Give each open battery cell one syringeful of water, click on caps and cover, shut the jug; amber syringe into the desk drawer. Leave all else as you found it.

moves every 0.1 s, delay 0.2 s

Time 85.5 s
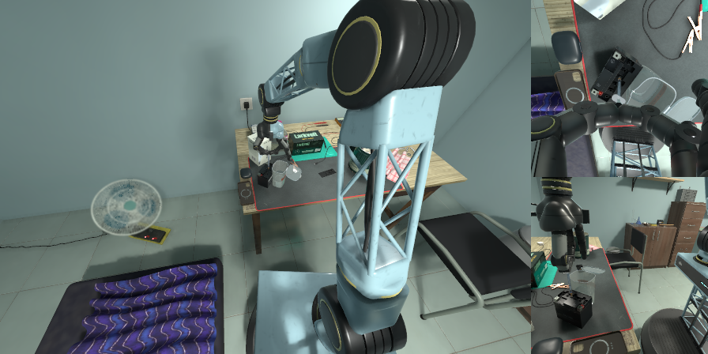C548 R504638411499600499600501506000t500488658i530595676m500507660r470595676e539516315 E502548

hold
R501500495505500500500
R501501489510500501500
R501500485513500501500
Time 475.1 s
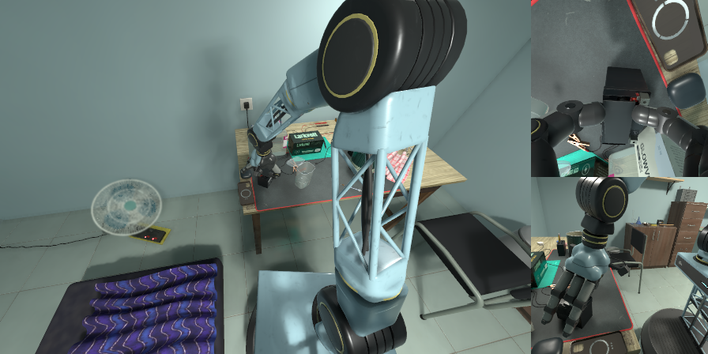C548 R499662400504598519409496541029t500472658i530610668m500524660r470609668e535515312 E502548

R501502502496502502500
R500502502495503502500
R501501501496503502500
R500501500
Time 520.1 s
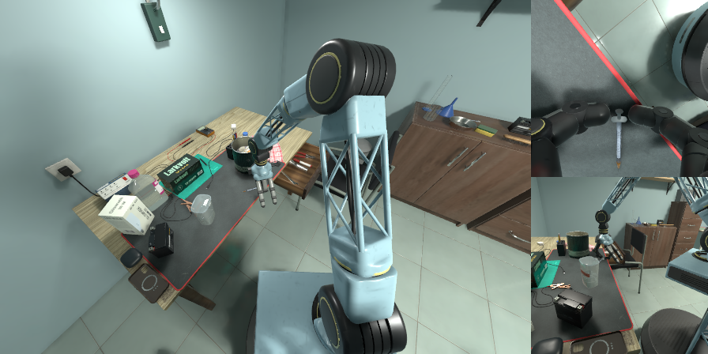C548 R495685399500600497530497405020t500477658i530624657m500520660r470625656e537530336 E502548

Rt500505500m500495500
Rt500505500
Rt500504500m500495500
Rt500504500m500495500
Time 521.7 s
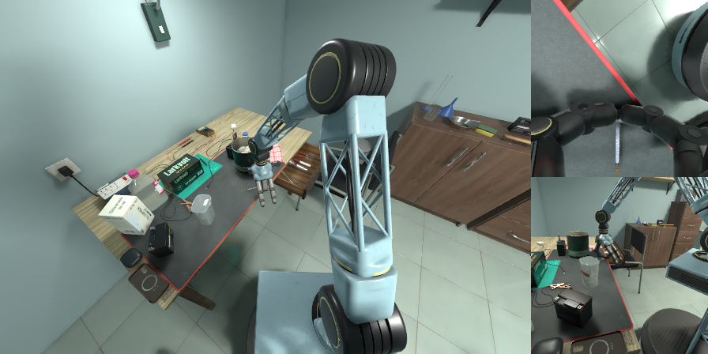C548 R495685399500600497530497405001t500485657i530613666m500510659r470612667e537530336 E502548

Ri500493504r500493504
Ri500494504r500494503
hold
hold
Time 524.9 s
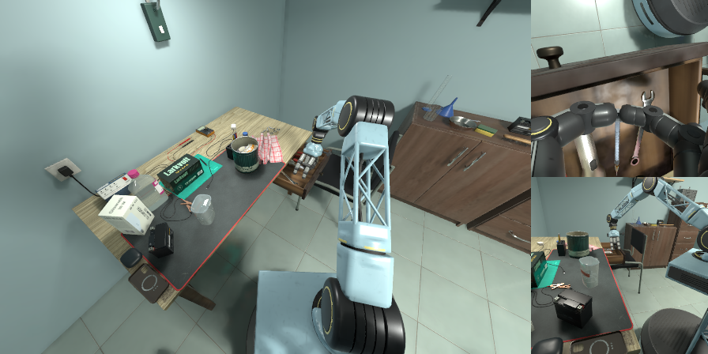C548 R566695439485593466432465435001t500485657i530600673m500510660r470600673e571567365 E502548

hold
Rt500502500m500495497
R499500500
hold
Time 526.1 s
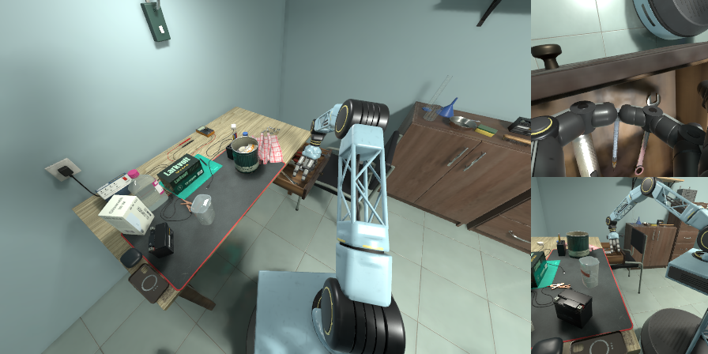C548 R566701438488592464432466435001t500485658i530600673m500509660r470600673e570572368 E502548

R500510499499499499500
R501504499
hold
hold
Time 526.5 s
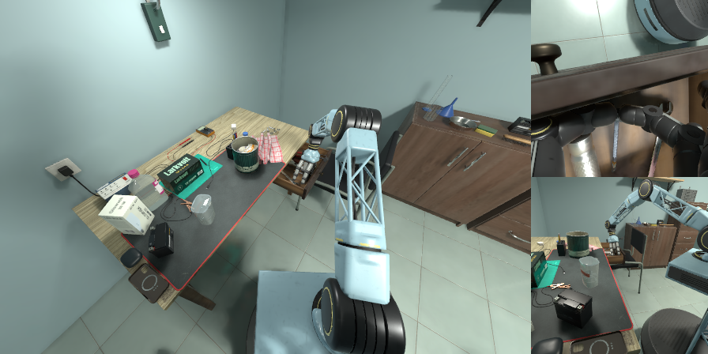C548 R566707438490592462432466435001t500485658i530600673m500509660r470600673e569576370 E502548

R500501500
R500503500
R500504500
R500504500
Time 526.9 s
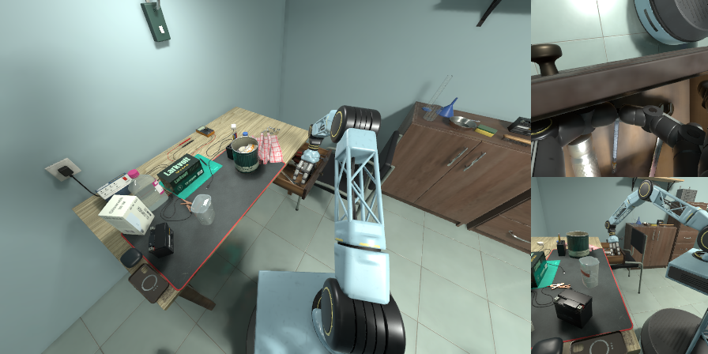C548 R566708438490592462432466435001t500485658i530600673m500509660r470600673e569576370 E502548

R500504500
R500505500
R500505500
R500505500
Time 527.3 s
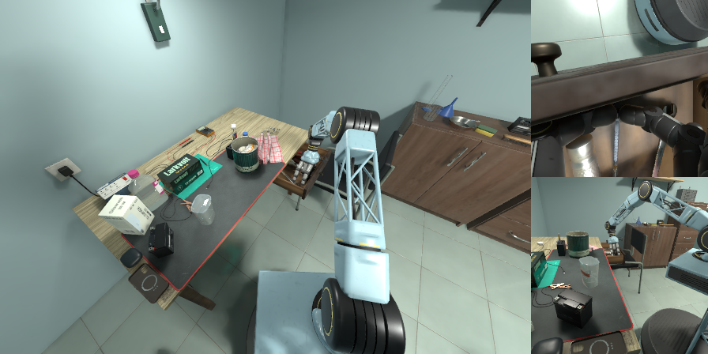C548 R566709438490592462432466435001t500485658i530600673m500509660r470600673e569577371 E502548

R500503500
R500500500
hold
hold
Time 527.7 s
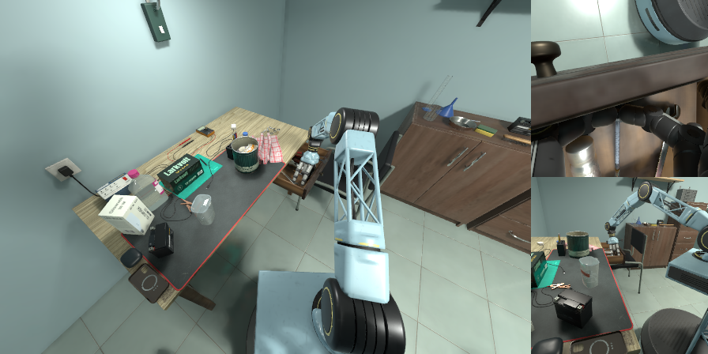C548 R566711438490592462432466435001t500485658i530600673m500510660r470600673e569578371 E502548

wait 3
Rt500503499
Rt500501500m500498499
Rt500499500m500501500
hold
Rm500501500
Rt500498500m500501500
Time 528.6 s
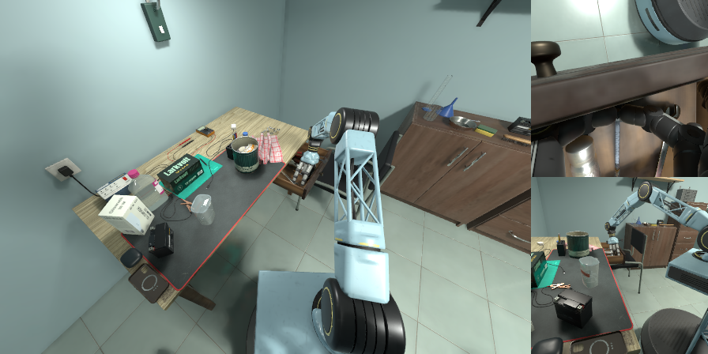C548 R566710438490592462432466435002t500485658i530600673m500510660r470600673e569578371 E502548

Rt500497500m500502500
Rt500493500i500503498m500506500r500503498
Rt500493500i500512493m500506500r500513493
Rt500493500i500514492r500518489
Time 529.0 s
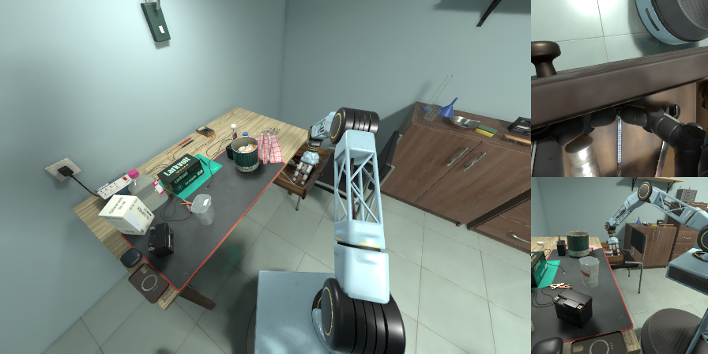C548 R566710438490592462432466435005t500483658i530600673m500512660r470600673e569578371 E502548

Ri500517489r500517489
Ri500513491m500501500r500511491
Rr500506494
R500501500i500505496r500504497
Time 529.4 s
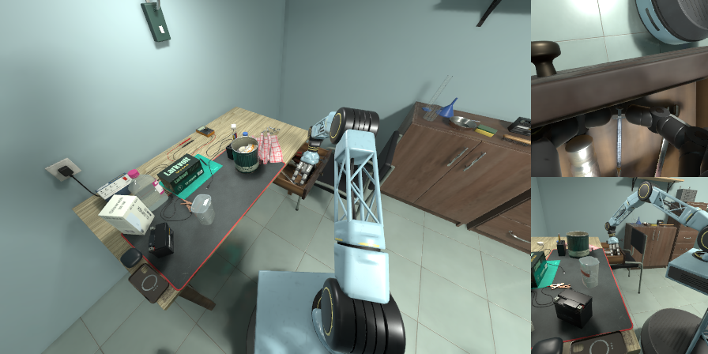C548 R566710438491592462432466435016t500478657i530617663m500517660r470619662e569577371 E502548

Rt500498502r500503498
Rt500499502i500502498
R500499500t500499502
R500492500
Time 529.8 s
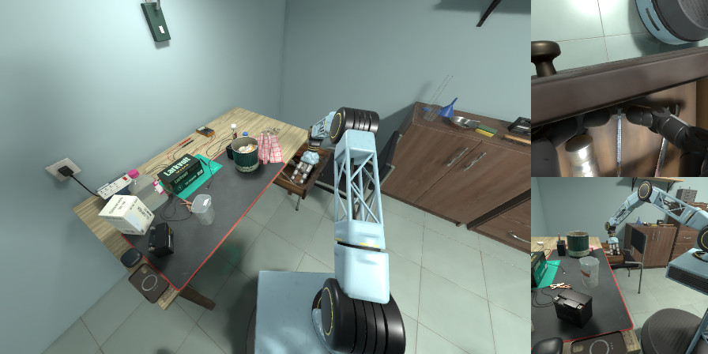C548 R566710438491592462432466435016t500477657i530624658m500517660r470625657e569577371 E502548

R500482500t500500501
R500474500t500502500
R499468500t500503499
R498460500
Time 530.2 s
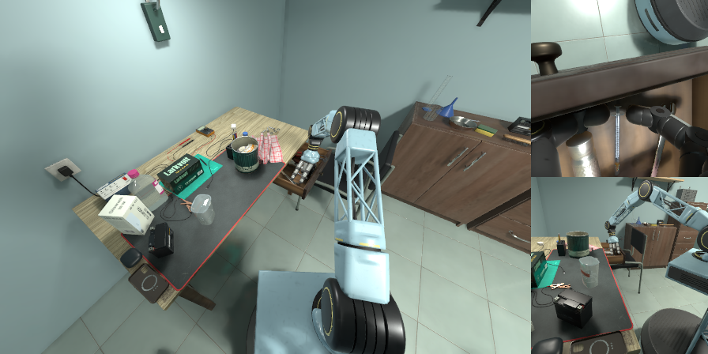C548 R566706438490592462432466435017t500477659i530624657m500517660r470625657e569574369 E502548

R503455499501503499500
R519461492503513498500
R537472485506524498500t500501500
R550482479507531497500e522460469
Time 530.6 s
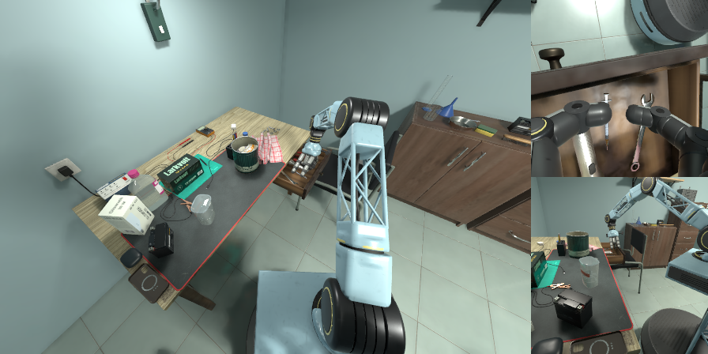C548 R567690438490593464430468436015t500479658i530624657m500517660r470625657e570562363 E502548

R554487477508533496500e518463469
R554493477507533494500
R556496476507533493500
R554500477506533492500
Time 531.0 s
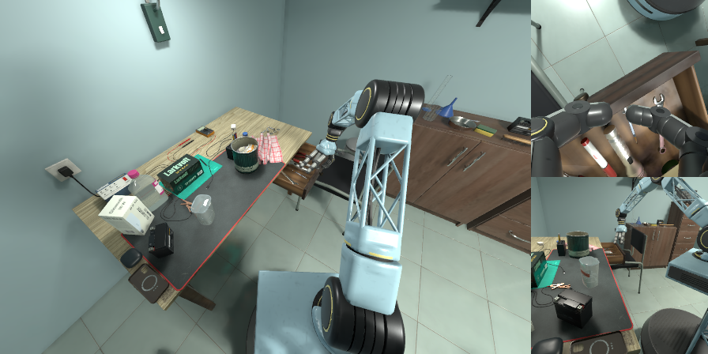C548 R586683430483596479408477469014t500480658i530624657m500517660r470625657e578547351 E502548

R553505478505533492500
R550512480504532491500
R548520482503532491500
R540532485502530491500
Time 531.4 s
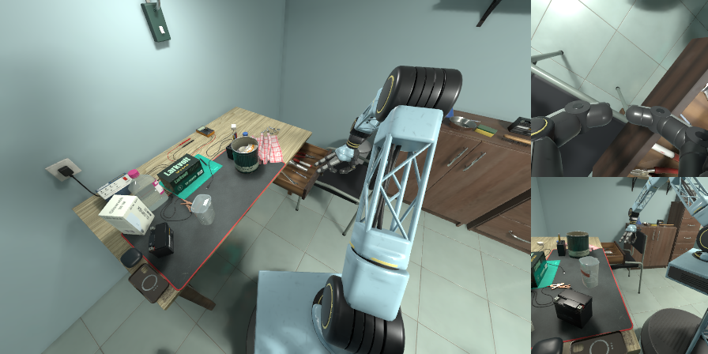C548 R608684421487599494402488514014t500480658i530624657m500517660r470625657e581541344 E502548

R531542490501526491500e494518519
R517545495501518494500e493523523
R506540501501510496500e495523521
R499532503e499519516
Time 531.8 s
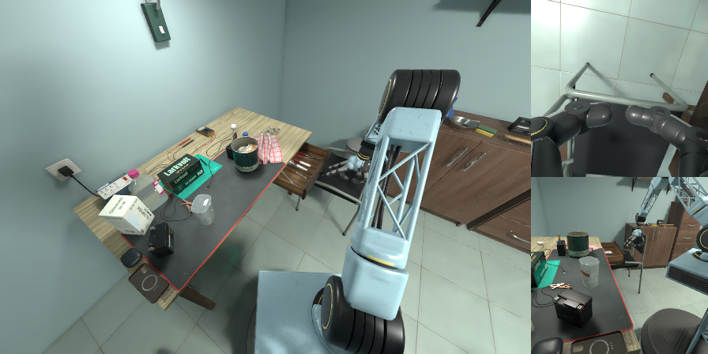C548 R624698416498600499414498551014t500480658i530624657m500517660r470625657e581547349 E502548

R497522503
R497511501
hold
hold
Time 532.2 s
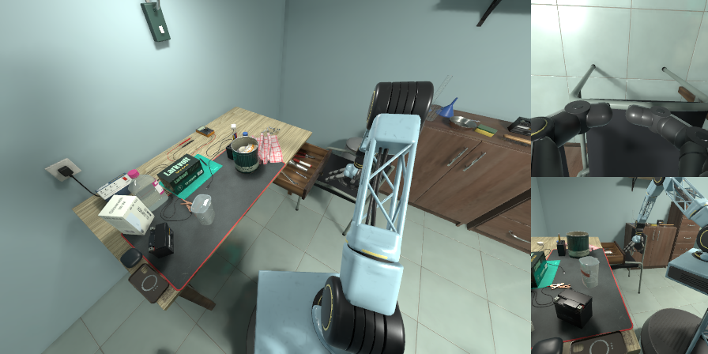C548 R624709417500600500417500556014t500480658i530624657m500517660r470625657e581553354 E502548

R500500500
hold
R497500503
R491500506
R486500509
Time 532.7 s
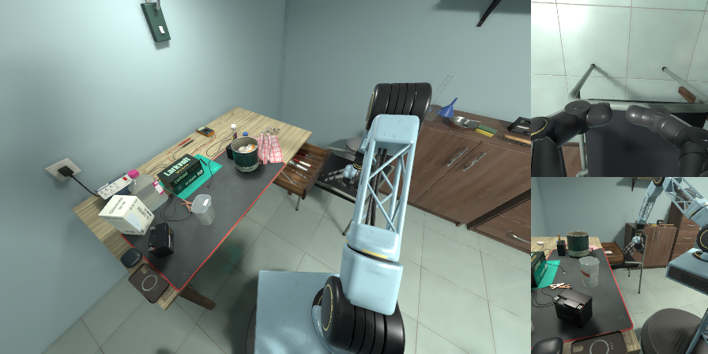C548 R624710417500600500417500556014t500480658i530624657m500517660r470625657e581553354 E502548

R485500509
R486500509
R486501509
R484501511
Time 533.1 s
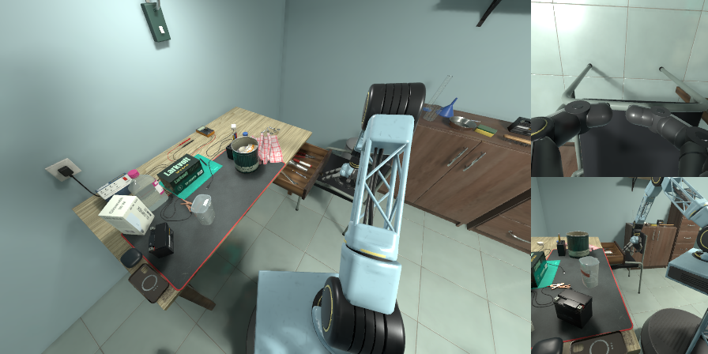C548 R619710420500600500417500556014t500480658i530624657m500517660r470625657e577553356 E502548

R481500513
R478499515
R472500519i500501499
R468501522500500499500r500502498
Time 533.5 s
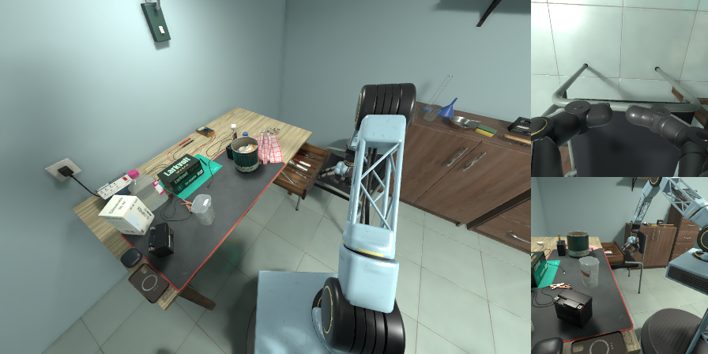C548 R612710424500600500417500556014t500480658i530622659m500517660r470622660e573554358 E502548

R466501523i500503497
R466500522i500504497r500503497
R466501522i500504497r500506495e474510509
R467501522i500506496r500508493e474511509
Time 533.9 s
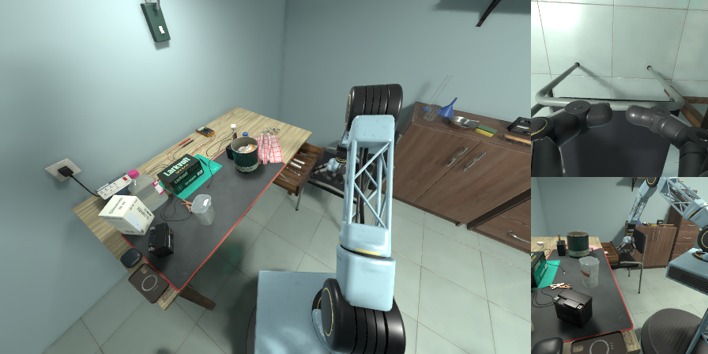C548 R601710432500600500417499556014t500480658i530619661m500517660r470619661e566557360 E502548

R466501523i500508493r500508492e475511509
R467500522i500508493r500506494
R467499522i500509491r500506494
R470499520i500507493r500508493
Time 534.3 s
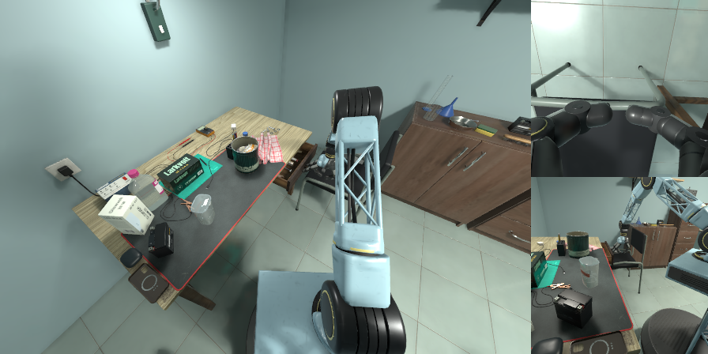C548 R588710440500600500417500556014t500480658i530622660m500517660r470622660e557560364 E502548

R474500517i500509491r500508492
R480500514r500508492
R485500510i500507494r500508492
R490499507i500507494
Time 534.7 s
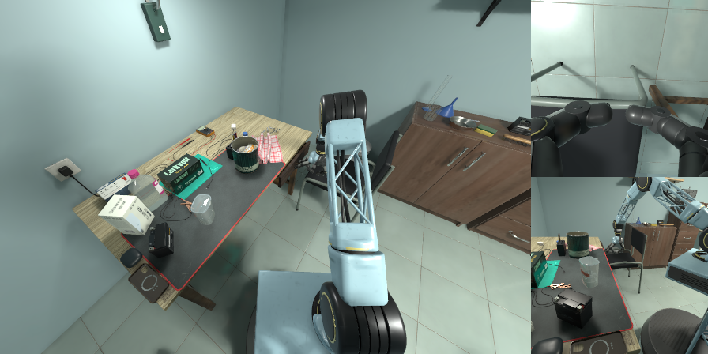C548 R578710447501600500417501556014t500480658i530624657m500517660r470624658e552563366 E502548

Ri500505495
R497498502i500506494r500505494
R498498502i500505495r500505495
Ri500504496r500506494
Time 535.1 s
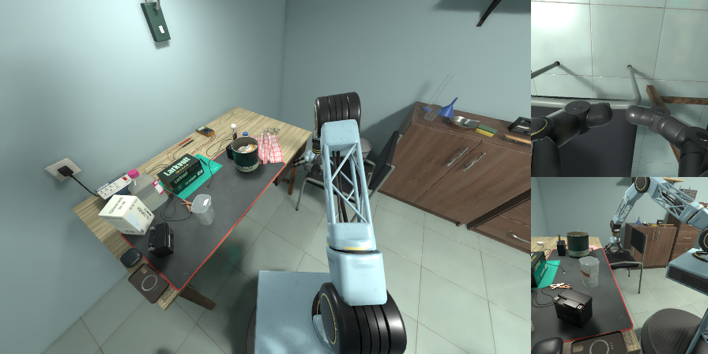C548 R575710449501600499417501556014t500480658i530625657m500517660r470626656e550564366 E502548

R498499502i500505495r500508492
R497499502i500507493r500507493
R496499503i500506494
R495498504r500507493
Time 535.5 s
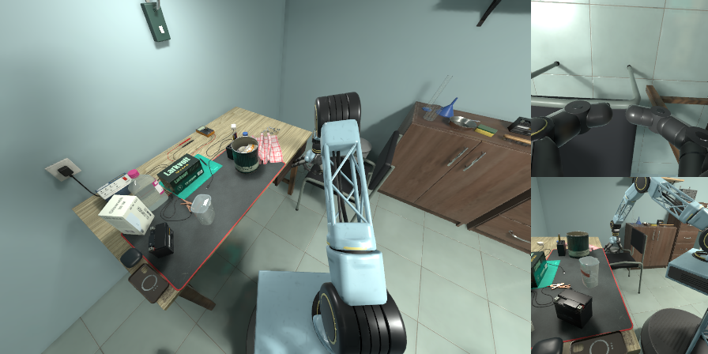C548 R575710449501600499417501556014t500480658i530625656m500517660r470626655e550564366 E502548

hold
R496498503r500506494
R496498503
R495498504r500506495
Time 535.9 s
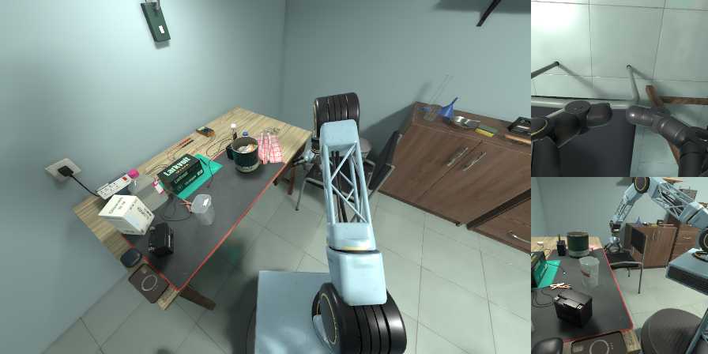C548 R574710450501600499417501556014t500480658i530626656m500517660r470626655e550565366 E502548

R495498504i500505495
R495498504r500504496
R495498504r500502499
hold
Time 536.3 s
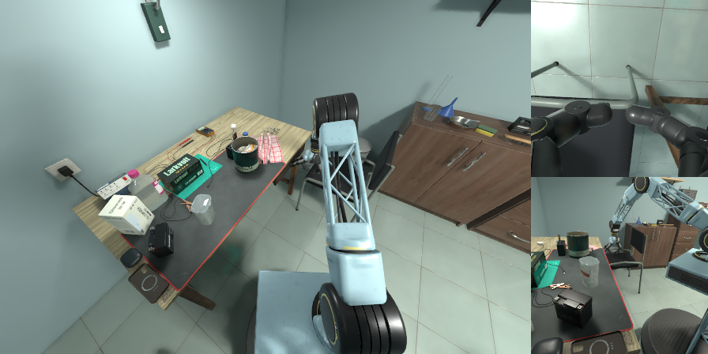C548 R573710450501600499417501556014t500480658i530626656m500517660r470626655e549565366 E502548

R496498503r500501499
R495498503r500501499
R495499504r500501500
R495499504i500507493r500501500
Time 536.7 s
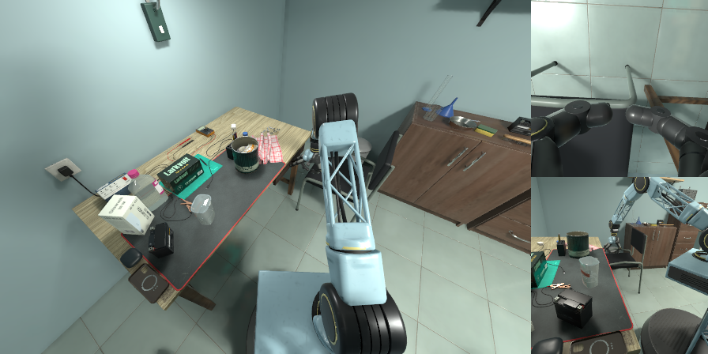C548 R573710451501600500417501555014t500480658i530624658m500517660r470624657e549565366 E502548

R495499503501501501500r500502499
R495499503i500507492r500503498
R495499503500501501500r500502498
R495498504r500504496
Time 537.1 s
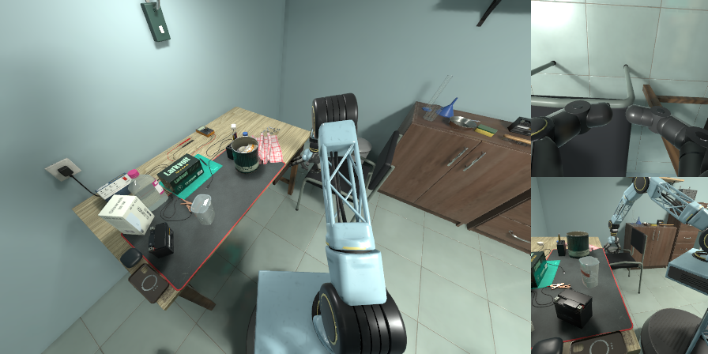C548 R572710452500600500417500556014t500480658i530623658m500517660r470624658e549565367 E502548

R495498504i500510489r500504496
R495499503
R495499503
R495499503i500512487r500506495
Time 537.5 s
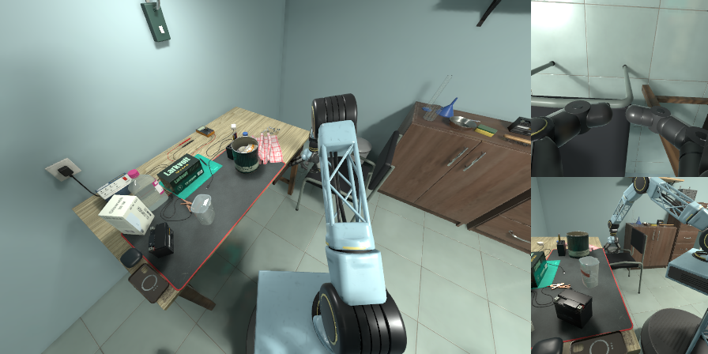C548 R571710453500600500417500555014t500480658i530622659m500517660r470622659e549566367 E502548

R495499503r500506494
R495499504i500512487r500506494
R495499504i500512486r500506494
R495499504501501501500i500512486r500506494
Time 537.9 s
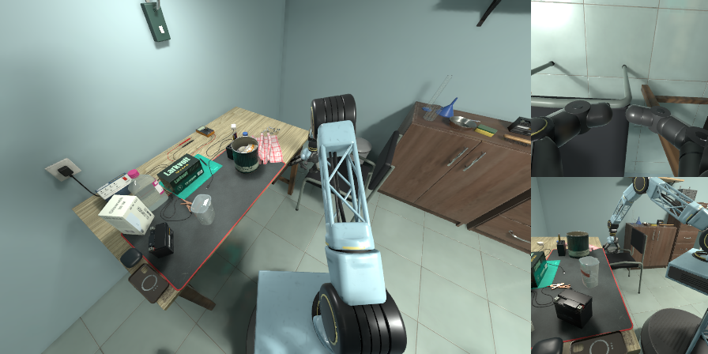C548 R570710453500600500417500556014t500480658i530623658m500517660r470624658e548566367 E502548

R495498503i500512486
Ri500512485r500505496
Ri500513484r500506495
Ri500514483r500505496
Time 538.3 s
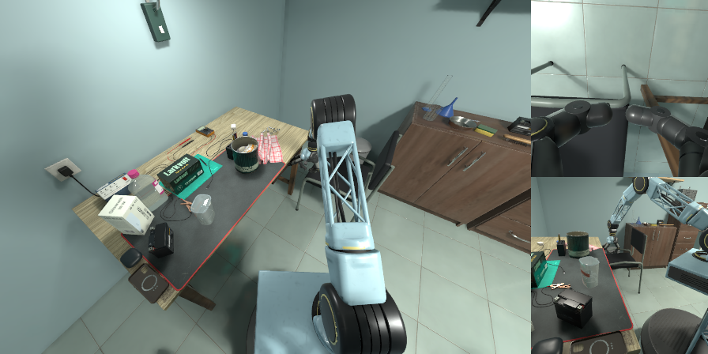C548 R569710453500600500417500556014t500480658i530623658m500517660r470624657e548566367 E502548

Ri500515482r500506494
Ri500516481m500501500
R501498499t500496500i500516480m500504500
R510498493t500493500i500516480m500508500r500507494
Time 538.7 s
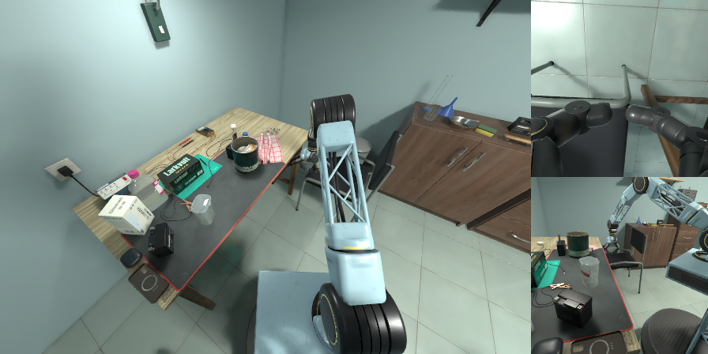C548 R569710453500600500417500556014t500480658i530624658m500517660r470624657e548566367 E502548

R519496487t500490500i500514483m500510500
R524494484t500488501i500510486m500511500r500498502e513488493
R524485485t500488501i500497503m500511501r500495505e511484491
R520474486t500488507i500493508m500511507e508479487
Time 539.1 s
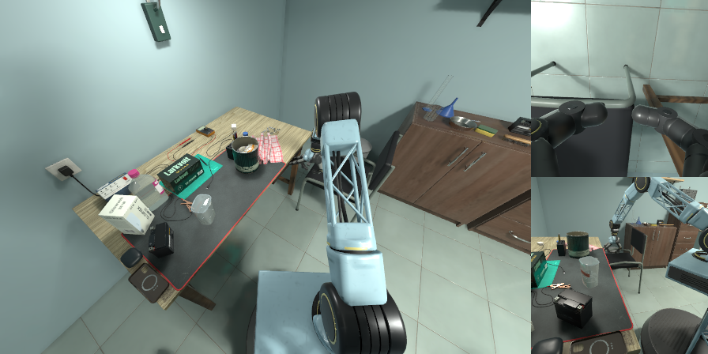C548 R576709449500600501417499556034t500471658i530635646m500528660r470629653e552563365 E502548

R518461488t500488511i500493507m500511512
R517456488t500488515i500496504m500509514
R516453489t500489512i500497503m500510511r500501499
R515452489t500489507m500510506
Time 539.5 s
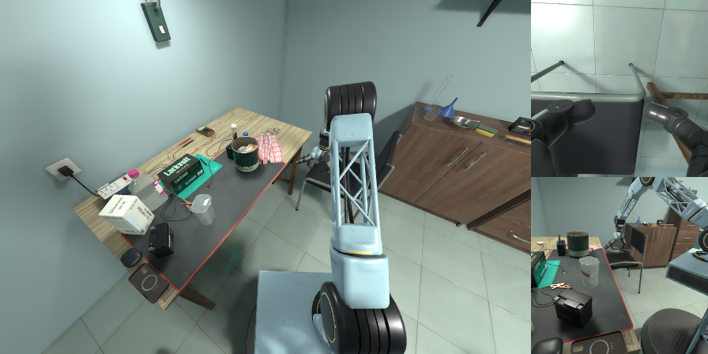C548 R583695444499600501417499556063t500456669i530626655m500543672r470624658e555552358 E502548

R514454491t500489502m500511502
R514459491t500489500m500511500
R511467493t500489499m500511500
R508476495t500490499m500511500e499490490
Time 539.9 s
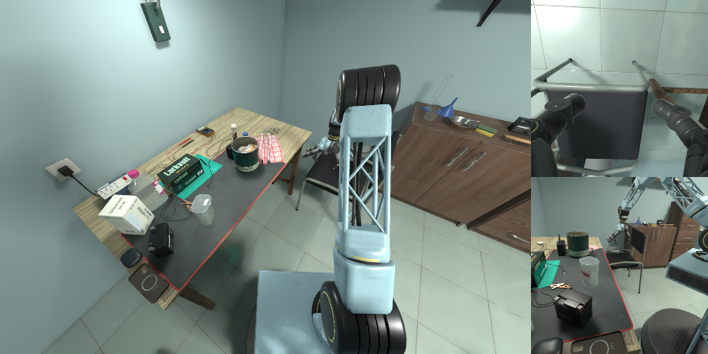C548 R589677440499600501417499556091t500441677i530625657m500556678r470624658e557542349 E502548

R504486497t500490499m500511500e498495495
R501494499t500488500m500512500e498498499
Rt500488500m500512500
Rt500488500m500511500
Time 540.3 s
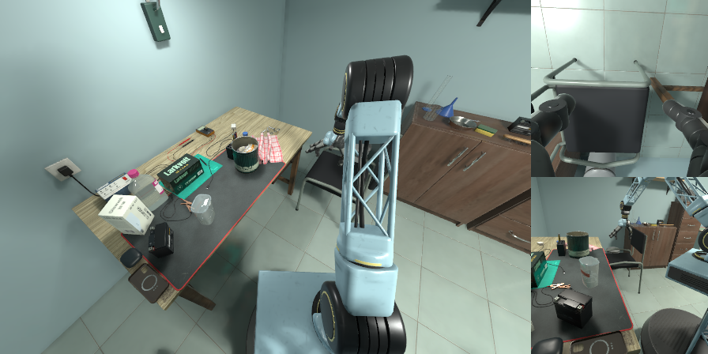C548 R591670438499600501417499556117t500429676i530625657m500570678r470624658e557538346 E502548

Rt500490501m500511500
Rt500490500m500511499
Rt500492501m500509500
hold
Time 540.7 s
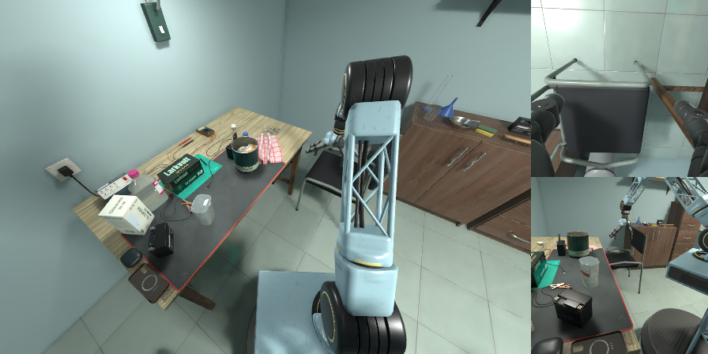C548 R591670438499600501417499556146t500415676i530625657m500585678r470624658e557539346 E502548

Rt500495499
hold
hold
hold
